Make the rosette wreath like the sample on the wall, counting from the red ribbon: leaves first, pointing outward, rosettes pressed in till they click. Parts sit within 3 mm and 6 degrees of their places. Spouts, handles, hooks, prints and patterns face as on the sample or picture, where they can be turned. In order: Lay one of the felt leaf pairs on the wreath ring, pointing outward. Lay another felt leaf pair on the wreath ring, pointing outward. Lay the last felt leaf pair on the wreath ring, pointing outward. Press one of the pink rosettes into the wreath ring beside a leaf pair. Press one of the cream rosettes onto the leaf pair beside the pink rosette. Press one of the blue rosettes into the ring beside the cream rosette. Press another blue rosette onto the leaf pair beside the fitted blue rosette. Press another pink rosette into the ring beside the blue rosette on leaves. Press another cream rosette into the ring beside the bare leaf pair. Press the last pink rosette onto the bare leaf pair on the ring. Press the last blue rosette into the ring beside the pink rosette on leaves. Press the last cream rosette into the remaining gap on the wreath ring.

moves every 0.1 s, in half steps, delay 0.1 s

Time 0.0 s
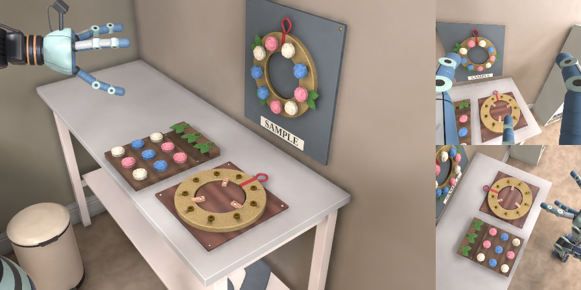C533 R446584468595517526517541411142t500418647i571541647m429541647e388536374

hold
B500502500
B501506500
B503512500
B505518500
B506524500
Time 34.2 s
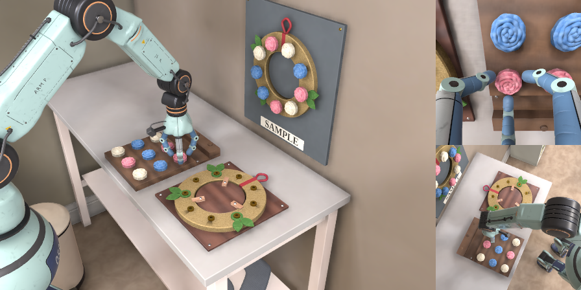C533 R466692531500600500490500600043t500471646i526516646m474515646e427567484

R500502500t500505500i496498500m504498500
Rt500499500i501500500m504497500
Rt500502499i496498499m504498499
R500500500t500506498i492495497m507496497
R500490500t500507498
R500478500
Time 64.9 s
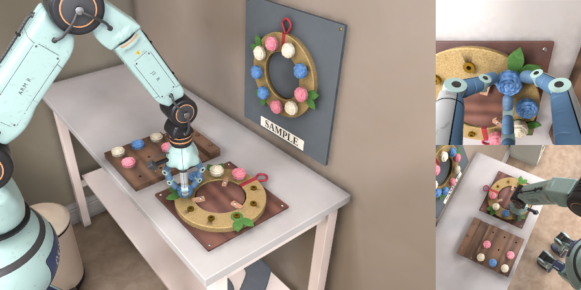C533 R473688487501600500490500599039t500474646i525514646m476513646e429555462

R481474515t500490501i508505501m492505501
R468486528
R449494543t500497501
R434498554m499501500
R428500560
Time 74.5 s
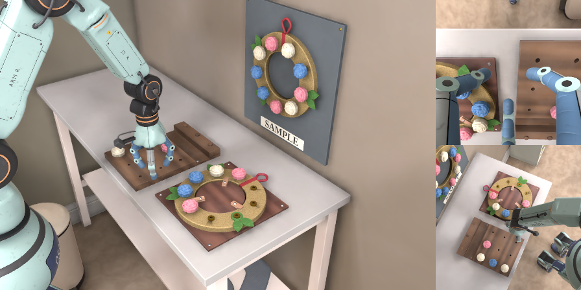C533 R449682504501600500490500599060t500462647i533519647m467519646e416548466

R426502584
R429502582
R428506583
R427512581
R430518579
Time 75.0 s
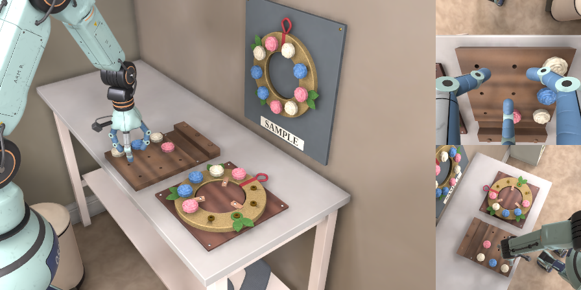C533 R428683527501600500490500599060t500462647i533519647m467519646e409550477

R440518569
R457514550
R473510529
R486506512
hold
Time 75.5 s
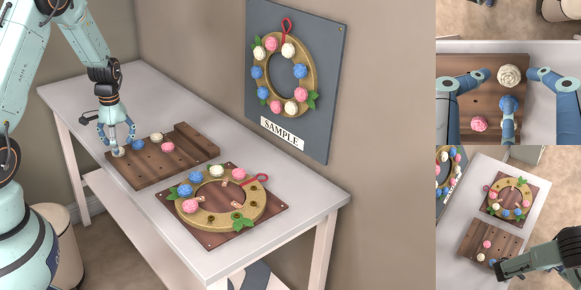C533 R416687541501600500489500599060t500462647i533519647m467519646e404555489

R502500499501502502500
hold
hold
R500510500t500505500i495497500m504498500
R500520500
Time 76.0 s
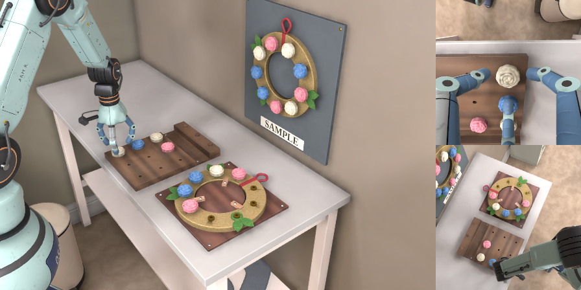C533 R416687541500600500490500600059t500463647i533519647m468519646e404556489

R502522499t500505500m504498500
R502520499500498500500t500505500i495497500m504498500
R500514500t500505500i495497500m504498500
Rt500505500i495497500m504498500
Rt500505500i495497500m504498500
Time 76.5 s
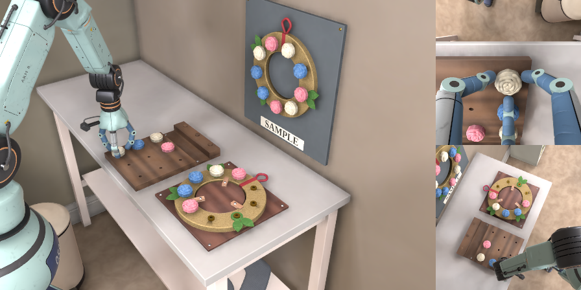C533 R416692541500600500490500599043t500471647i525515647m474515646e405558492

Rt500501500i499499500m504498500
Rt500499500m504498501
Rt500503499i496497498m502498499
R500490500t500508498i491495497m505497498
R500478500t500509497i490494496m506496497
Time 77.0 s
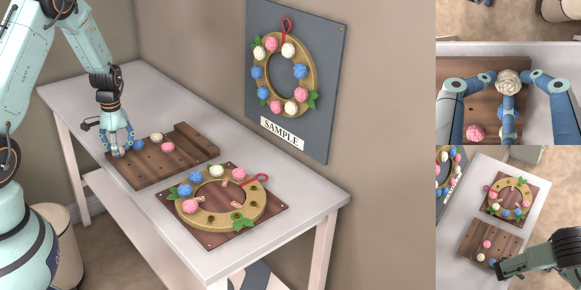C533 R416692541500600500490500599038t500473647i524514647m477514647e405558492

R500458500
R502442496t500506498
R514446485t500506498i492494497
R529460470
R547476453
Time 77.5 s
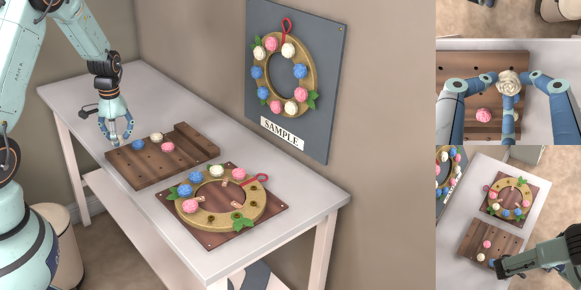C533 R419679537500600501490499599036t500474646i522514646m477513646e404551482

R563490436
R569500428
R571500427
R571500427t500507498i493494497m507496497
R572500424t500508497i492494496m508496496
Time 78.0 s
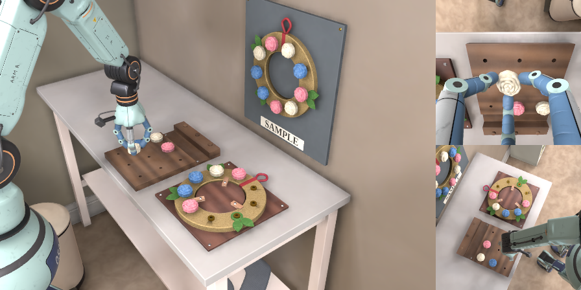C533 R435677520500600501489499599034t500475646i521513646m478513646e408548473

R574500423t500509497i491493496m509495496
R574500423
R572500424
R571500427
R571500427
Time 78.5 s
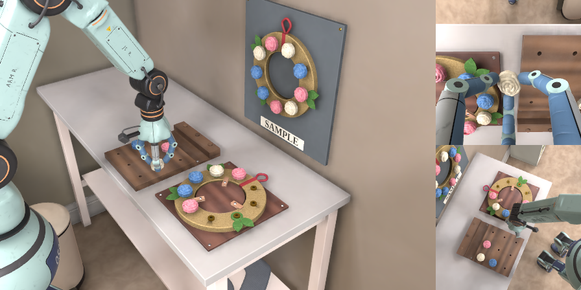C533 R455677499500600501489499599033t500476646i521512646m479513645e415547463

R574500423t500506498i493495497m506496498
R571500427t500505498i494496498m504496499
R571500427t500506498i493495497m506495498
R572502424t500507497i492494497m507495497
R572502424t500506497i493495497m506496497
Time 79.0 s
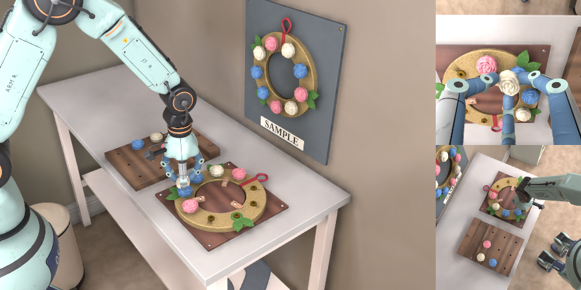C533 R475677479500600501489499599032t500476646i521512646m479512646e422549456

R568500429t500507497i492495497m507495497
R561500437
R542500457i493495497
R528500472t500506498i494496498m505496498
R512500489t500505498i495496498m504497498
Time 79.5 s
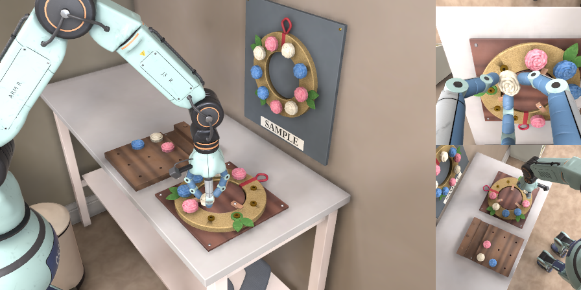C533 R491677463500600501489499599032t500476646i520512646m479512645e431554450

R502500496
hold
hold
R498512501
R499526503
R501532502
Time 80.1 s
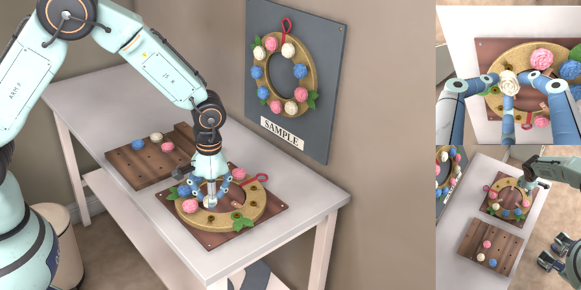C533 R492678462500600500489500599032t500476646i521512646m478512645e432554449

R502532499
R500526500
R500518500
R500516500
R500514500
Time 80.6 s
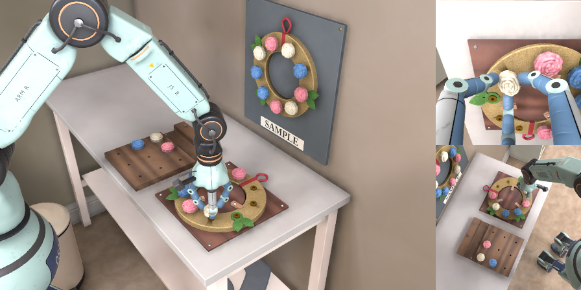C533 R492686462500600500489500599032t500476646i521512646m478512645e436558450

R500508500
hold
hold
R500510500t500507498i492495497m508495497
R500520500t500514494i483489491m517490491
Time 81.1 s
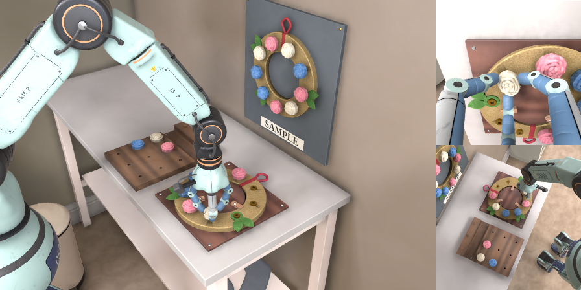C533 R492688462500600500489500599032t500476646i521512646m478512645e437559450

R500524500t500522489i474484484m526485484
R500522500t500524488i472483482m528484483
R500524500t500526486i468481477m531482480
R501524502t500529484i465479474m534481476
R501516502t500530483i463478472m536480475
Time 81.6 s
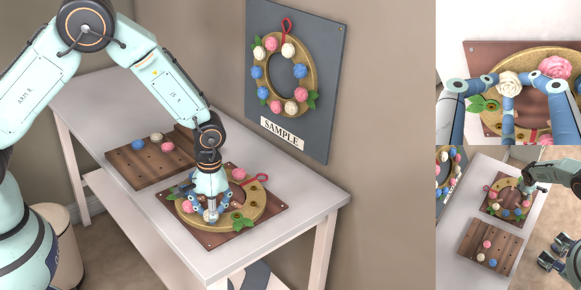C533 R492691462501600500490500599032t500477645i521512645m479512644e439561451

R501506502m536480474
R501500502
R501496502
R501494502
hold
R501496502
hold
Rt500525488i469482480m529483482
R501498502t500509497i488493495m511494496
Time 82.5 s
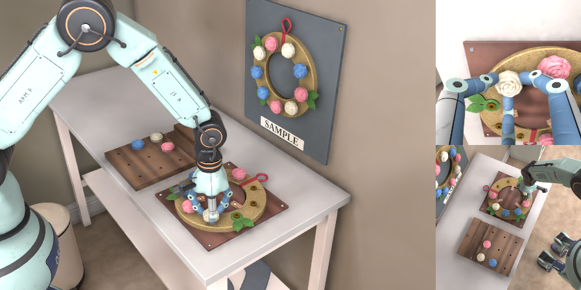C533 R492690462500600500490500599034t500475646i522513646m478512645e438560450

Rt500499500i501500500m500501500
R501492502t500497500i502501500m498502500
R501482502t500496500i503502500m496502500
R499470503t500490499i509506499m490506500
R494464506t500490500m492505501
R488472523t500494500i506503500
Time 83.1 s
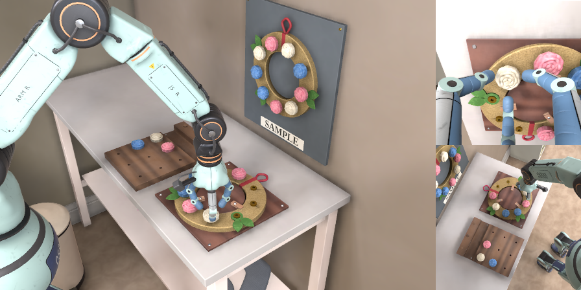C533 R492684462500600500490500599055t500464646i531518646m469518646e435557450

R480486546
R471494570
R463498588
R457500598
R457500598
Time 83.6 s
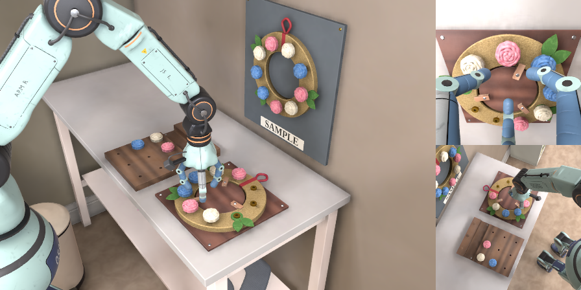C533 R483682482500600500489500599059t500463646i533519647m468519647e430555458

R456500599
R457500598
R457500598
R457500598
R457502601
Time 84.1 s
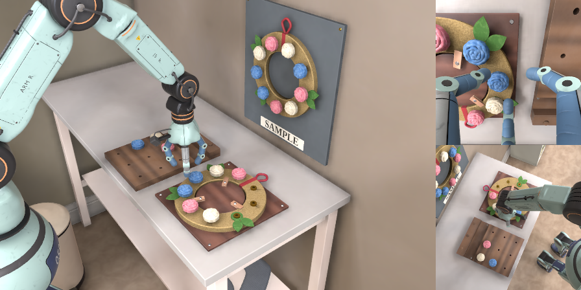C533 R471682510500600500490500599059t500463646i533519647m468519647e425557471

R457502598
R456508599
R457512598
R460516592
R464518583
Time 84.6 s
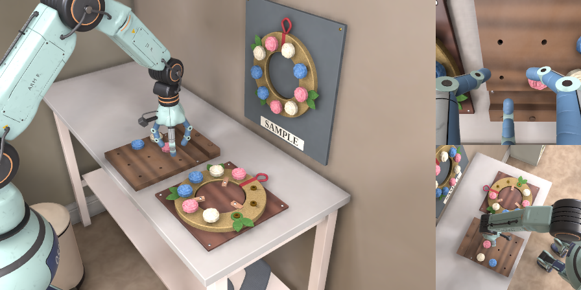C533 R460684534500600500490500599059t500463646i533519647m468519647e423561482

R474516559
R486510536
R496504516
R498500504
hold
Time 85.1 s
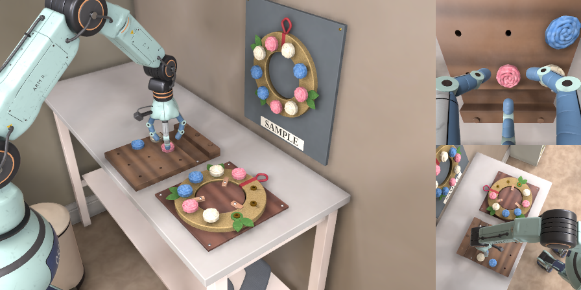C533 R455687546500600500490500599059t500463646i533519647m468519647e421567490

R500500500
R500502500t500504500i496498500m504497500
R500510500
R502520499t500504500i496498500m504497500
R502524499t500504500i496498500m505498500
R500520500t500504500i496498500m505498500
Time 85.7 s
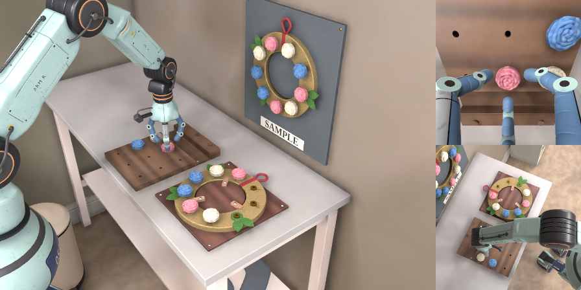C533 R455689546500600500490500599051t500466646i530517647m471516647e422568491

R500512500t500504500i496498500m505498500
R500506500t500504500i496498500m504497500
Rt500504500i496498500m504497500
Rt500501500i496498500m502499500
Rt500501500i497498499m503498499
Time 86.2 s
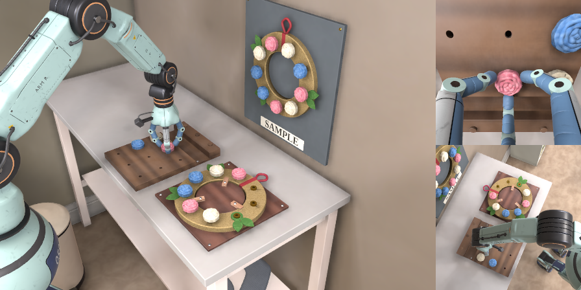C533 R455692546500600500490500599039t500472646i525514647m477513647e422570492

Rt500505498i493496497m507496496
R500490500t500507497i491495496m510494495
R500478500t500506498i493496497m507496497
R500458500
R502444496i493496497m508496497
R511446482t500506498i492495497m509495497
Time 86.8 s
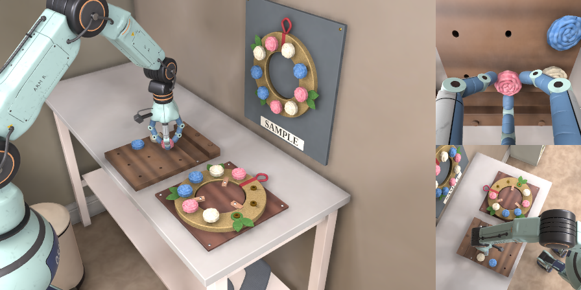C533 R455685546500600501490499599036t500473646i523513646m479512646e420565489

R521458465t500505499i494497498m506496498
R537476444
R548492426
R553498416
R556500413
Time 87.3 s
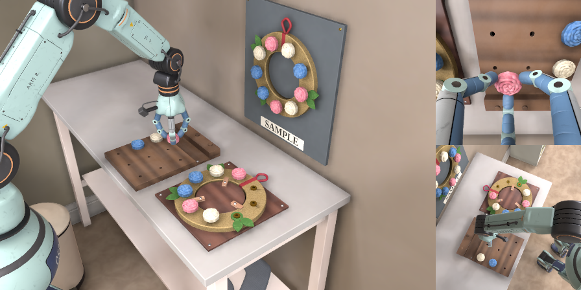C533 R464677532500600501490499599035t500474646i523513646m479512646e423559478

R556500413499502498500
R556502413
R556500413
R558500412
R556500413t500504498i495496498
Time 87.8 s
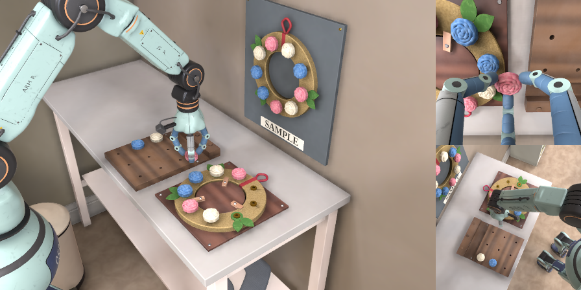C533 R480677507500600501490499600034t500474646i522513646m480511646e428557467

R556500413
R558500412
R556500413
R554500414
R556500413
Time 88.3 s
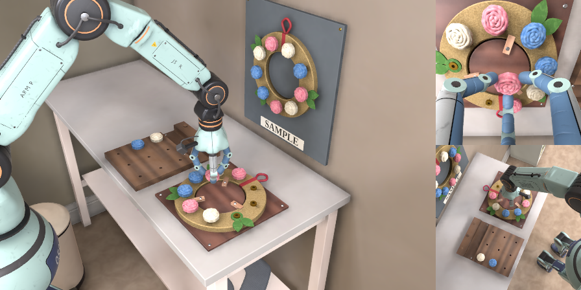C533 R494677486500600501490499600034t500474646i523513646m480511646e433558459

R552500417
R546500427
R535500448
R522500469m505498498
R508500486
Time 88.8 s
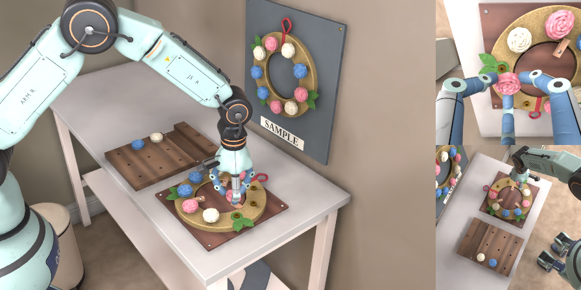C533 R507677465500600501490499600034t500474646i523513646m480511646e440562451

hold
R500500500
hold
R500502500
R501512502
R501524502
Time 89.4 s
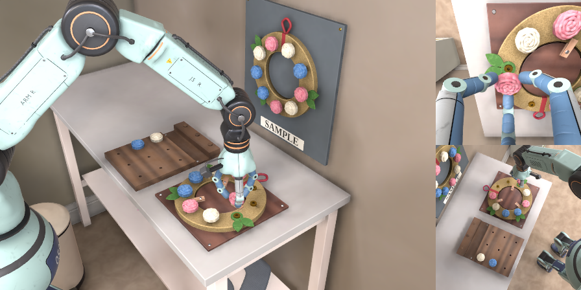C533 R508678463501600500490500600034t500474645i523513646m480511646e441563450

R503530501
R501532502
R501526502
R500518500
R500516500
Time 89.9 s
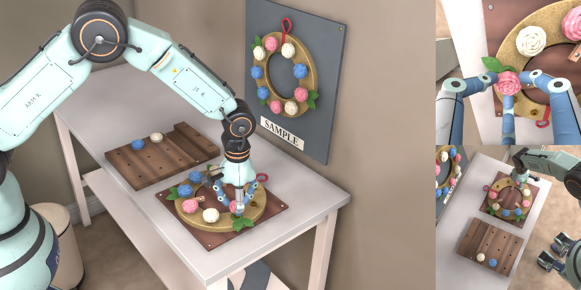C533 R509685464501600500490500600035t500474646i523513646m480512646e444567451

R500514500
R500508500
Rt500507498i492495497m507495497
Ri491494497m509494497
Rt500508497i490494496
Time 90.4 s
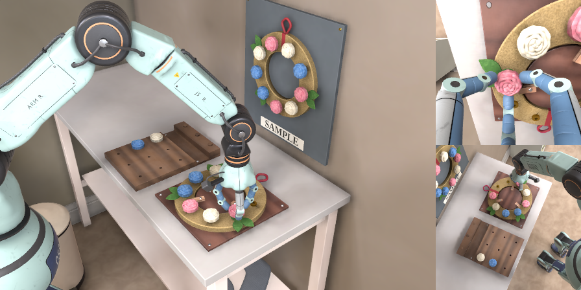C533 R509688464501600500490500600037t500473646i524513646m479513646e445568451

R500502500t500512496i486492494m513492494
R500510500t500522490i474485485m526485485
R500520500t500525488i471483482m529483481
R500524500t500523489i473484484m527484483
R500524500t500524489i471483483m529483482
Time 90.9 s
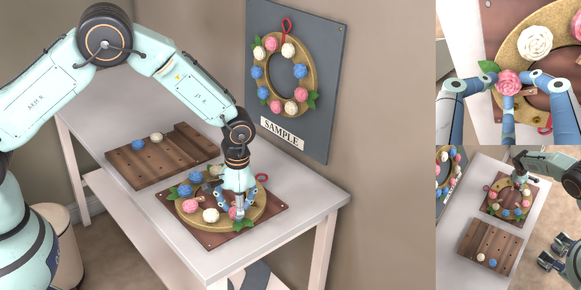C533 R509690464501600500490500600035t500474645i523512645m479512646e446569451

R500526500t500526487i467482479m533481478
Rt500529484i464480475m536479473
R500518500t500530483i463479473m537478471
R498508501m537478472
R498500501
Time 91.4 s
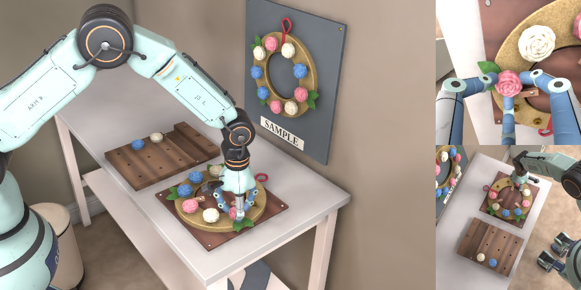C533 R509690464501600500490500600034t500475645i523513645m479512645e446569451

R500496500
R500494500
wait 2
R500498500t500516494i479488490m521488489
Rt500499500i499500500m501500500
R500490500t500498500i501501500m498501500
R498482501t500497500i503502500m497502500
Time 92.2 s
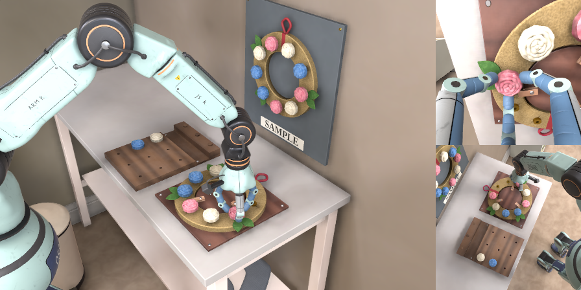C533 R509690464501600500490500600036t500474646i524513646m478513646e446569451

R498468501t500491500i507504500m490505500
R494464506i507505500m490505500
R481474520m493504500
R466486538t500497501i503502500
R449494559
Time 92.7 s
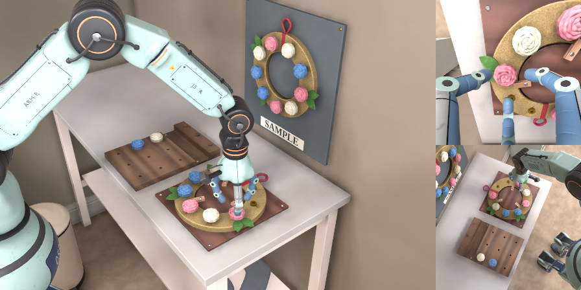C533 R506682467501600500490500600057t500463646i532518646m468519646e440563453

R435498572
R429500578
R428500580
R426500584
R426500584
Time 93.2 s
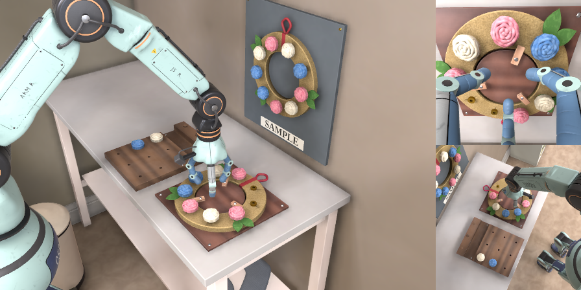C533 R489682485501600500490500600059t500462647i533519646m468519646e433558460

R427500581
R428500580
R427500581
R427500581
R427502581
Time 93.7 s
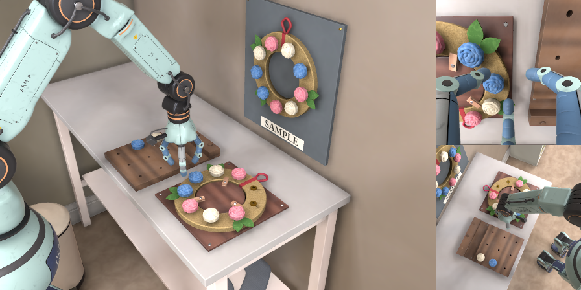C533 R469682508501600500490500600059t500462647i533519646m468519646e424555469

R428502580
R428500580
R428502580
R427508581
R428512580
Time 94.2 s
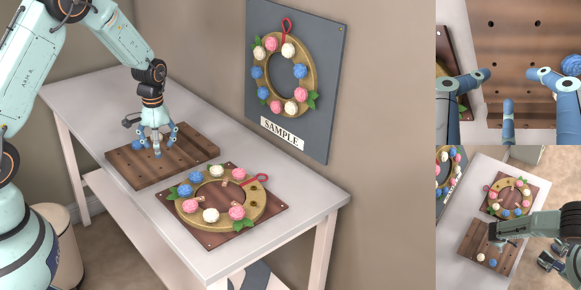C533 R449682530501600500490500600059t500462647i533519646m468519646e416556480

R434516575
R441518566
R456514548
R473508529
R487504514
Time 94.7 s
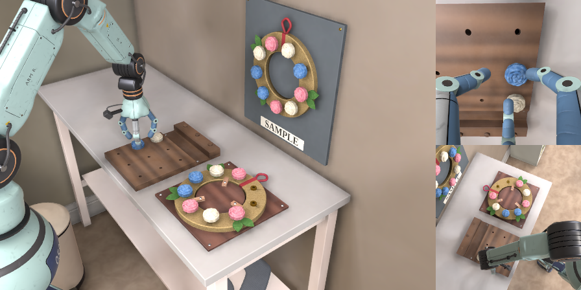C533 R432686549501600500490500600059t500462647i533519646m468519646e410561492

hold
hold
hold
R500510500t500505500i496498500m504498500
R499520498
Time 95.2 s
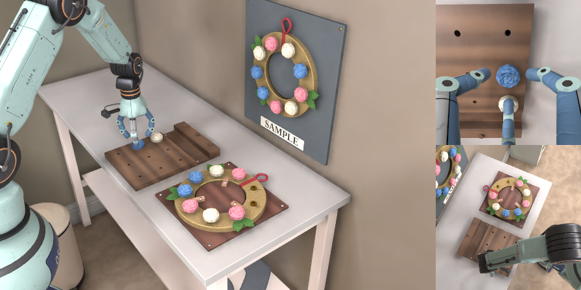C533 R430687551501600500490500600059t500462647i533519646m468519646e410563494

R501524497t500505500m504498500
R502520499t500505500i497498500m504498500
R500512500t500505500i497498500m504498500
R500504500t500505500i497498500m504497500
R500502500t500505500i497498500m503497500
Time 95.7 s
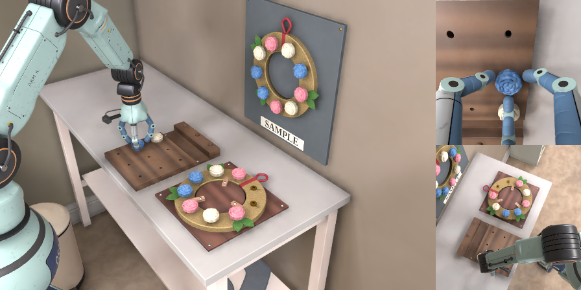C533 R430692551501600500490500600045t500470647i528516646m473516646e411565496

Rt500505500i497498500m504498500
Rt500505500i497498501m504498500
R500498500t500502499i499499500m502499499
R500490500t500505498i494497498m505496498
R500478500t500508497i490494496m509494496
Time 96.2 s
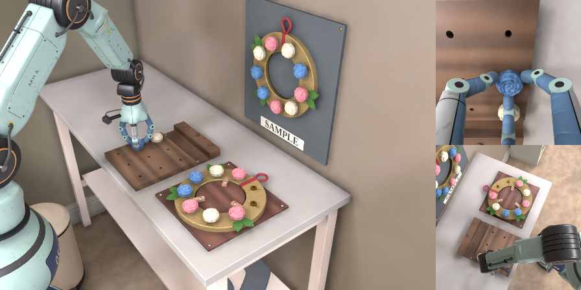C533 R430692551501600500490500600038t500475647i525515647m476514647e411565496

R500458500t500508497i489494496m510493496
R502444496i490494496m510494496
R514446488
R530458476t500508497i491495496
R551478459
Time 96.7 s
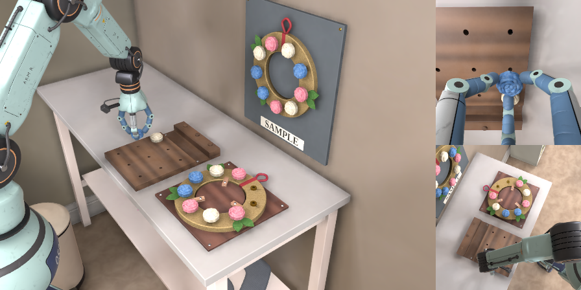C533 R431680550501600501490499600035t500476646i523514646m478513646e409559490

R568492445
R574498437
R576498436
R576500436i493495497
R577502437
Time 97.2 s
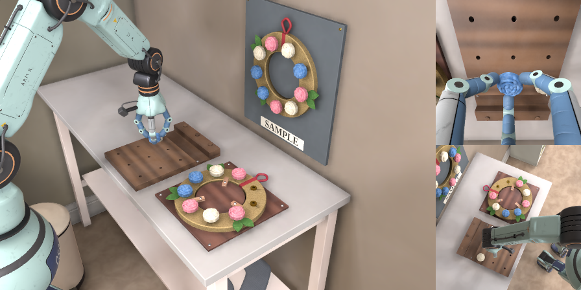C533 R451677533500600501490499600034t500476646i522513645m479513646e417556479

R578500435
R578500435m507493497
R576500436
R576500436
R578500435
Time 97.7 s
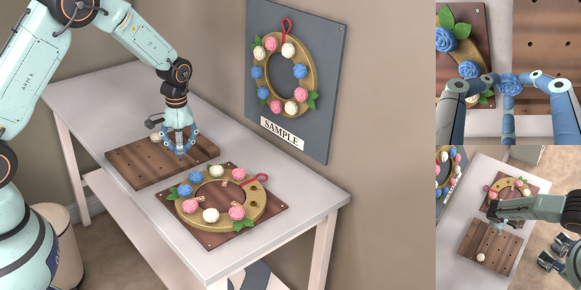C533 R472677515500600501490499600033t500476646i522513645m479512646e425557471

R578500435
R577500437
R578500435i494494498m506495497
R576500436
R576500436
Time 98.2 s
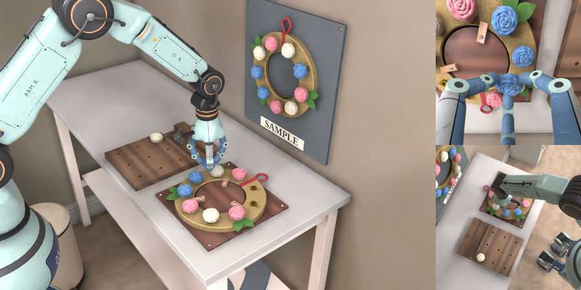C533 R492677499500600501490499600032t500476646i522513645m479511645e433560465

R577500437
R576500436t500505498i497496499m502498499
R569502440
R564502447
R547500461i496496498
